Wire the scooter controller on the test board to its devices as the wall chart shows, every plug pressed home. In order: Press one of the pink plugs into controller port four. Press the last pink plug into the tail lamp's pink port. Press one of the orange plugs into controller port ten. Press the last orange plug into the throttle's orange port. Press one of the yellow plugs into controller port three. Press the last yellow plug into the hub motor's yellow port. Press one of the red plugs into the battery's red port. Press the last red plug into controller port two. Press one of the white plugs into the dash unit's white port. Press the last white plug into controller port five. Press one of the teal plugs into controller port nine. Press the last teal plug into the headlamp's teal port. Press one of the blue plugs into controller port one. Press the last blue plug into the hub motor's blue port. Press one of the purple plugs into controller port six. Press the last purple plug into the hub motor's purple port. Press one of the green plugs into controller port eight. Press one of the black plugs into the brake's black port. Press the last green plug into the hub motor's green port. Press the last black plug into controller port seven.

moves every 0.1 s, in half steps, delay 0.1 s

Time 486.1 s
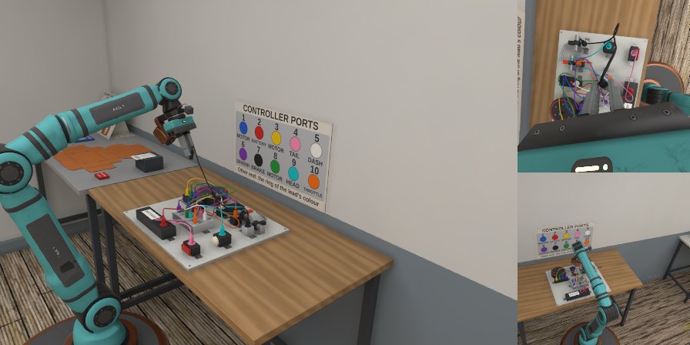C519 R440603589539590481456500410016

R428630537499384479500
R440636537502386479500
R453638535505396482500
R468634530506412485500
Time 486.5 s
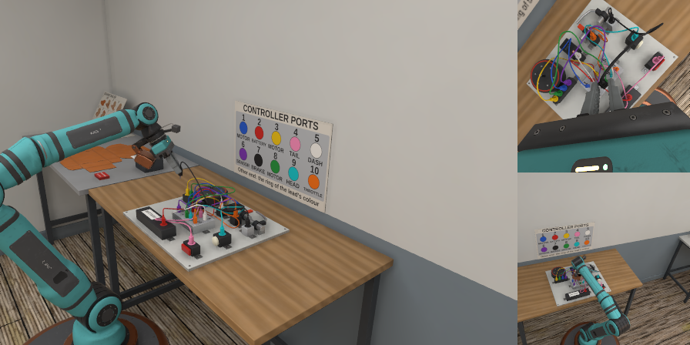C519 R429622595552585506512500401016

R481622524505434489500
R491606518506456491500
R498586513
R502568508
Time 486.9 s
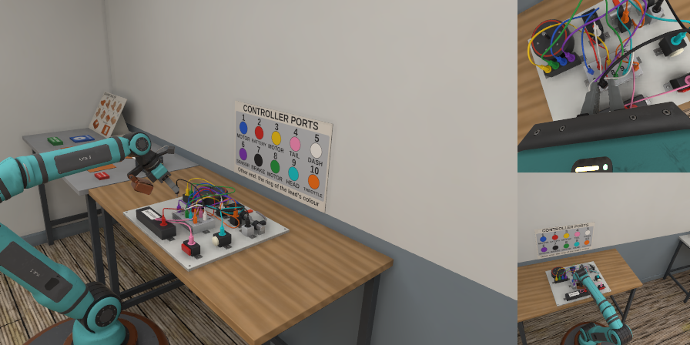C519 R425643599550581530552500414016

R504552505
R504538505500498500500
R502526504
R502516501
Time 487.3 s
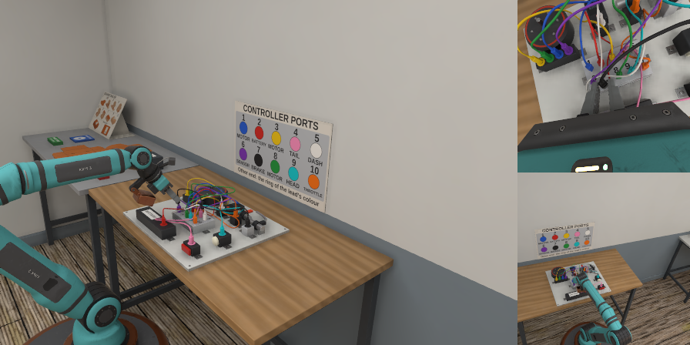C519 R425651600550580532554500416016

R502508501
hold
hold
hold
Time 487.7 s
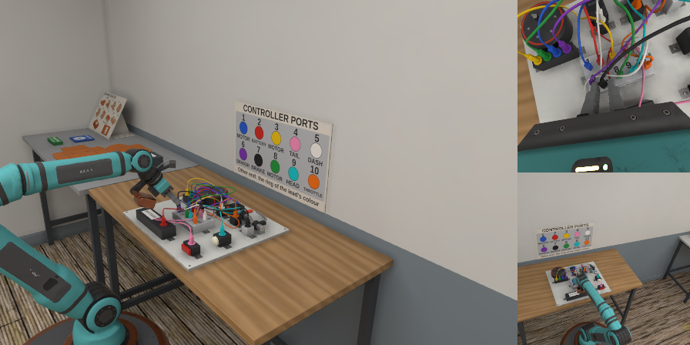C519 R426653600550580532554500416016

hold
hold
R502500501
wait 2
R502506501
R502514501
R502522501
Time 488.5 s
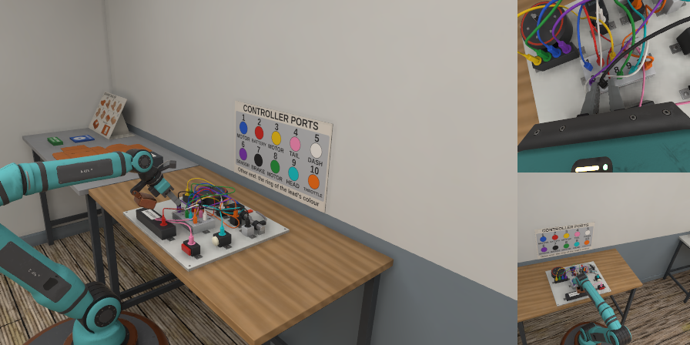C519 R426653600550580532554500416016

R503526502
R503524502
R508520503
R512514503
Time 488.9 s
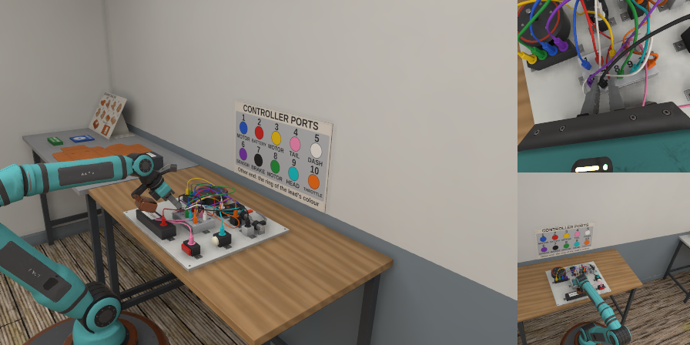C519 R426657601550580532554500416016

R516508505
R517504504
R514500504
R511500502
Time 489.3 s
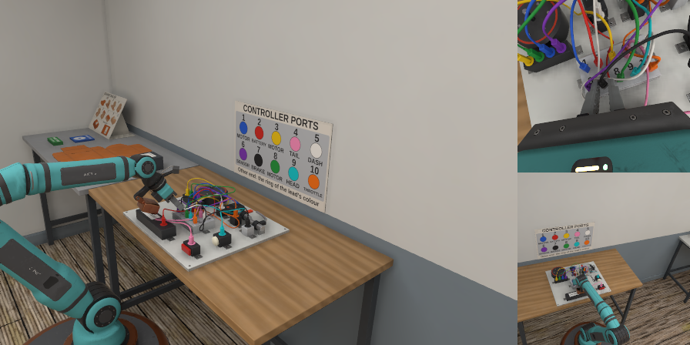C519 R428658601550580532554500416016

R506498502
hold
hold
hold
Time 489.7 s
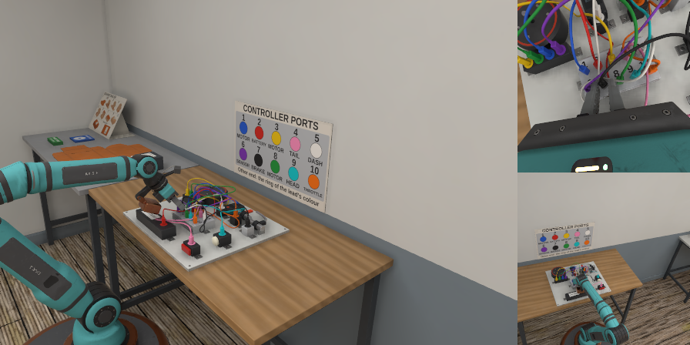C519 R429658602550580532554500416016

hold
R500504500
R500508500499500502500
R500510500
R500512500
hold
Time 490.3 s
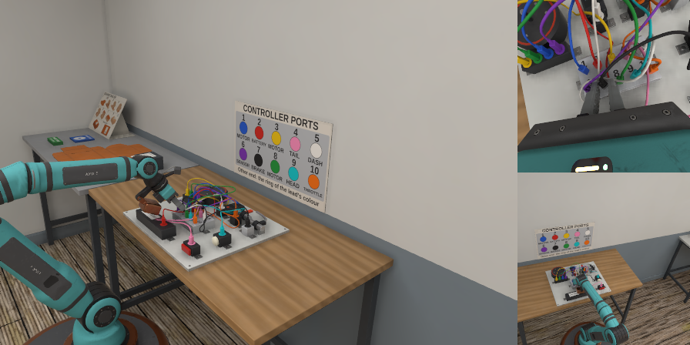C519 R429659601550581532554500416016

hold
hold
R500508500
R500512500
R500518500
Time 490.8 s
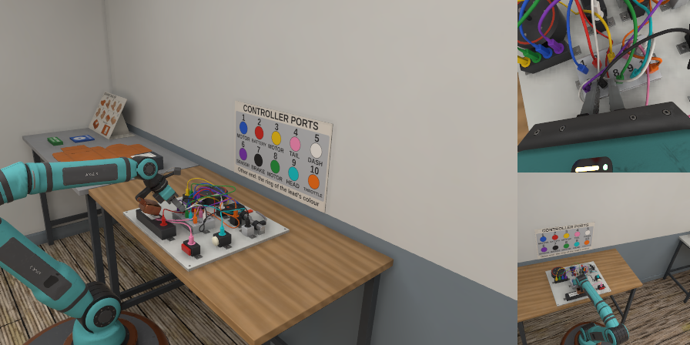C519 R429660601550581532554500416016

R502522501
R502522501
R502524501
hold
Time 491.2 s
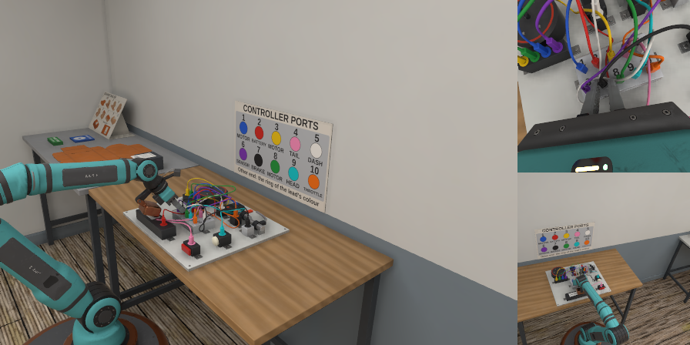C519 R429661601550580533554500416016

hold
R502510501
R502504501
R502500501
